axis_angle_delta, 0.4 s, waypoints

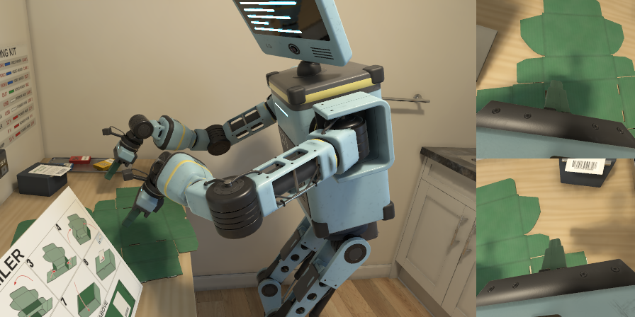R 692 -126 86, 51 15 -85, 28 -96 0, 0. L 576 145 71, 57 -1 -82, 1 -100 1, 0. Base. Camera 398 982 599, -13 -93 -36, -99 10 9

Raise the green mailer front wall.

right position: -0.5 -0.3 -3.6; rotation: -0.08 0.29 -0.95 0.5; gripper: 0.0
left position: 0.0 6.2 -2.9; rotation: -0.01 0.15 0.99 8.1
base: 0.0 0.0 0.0
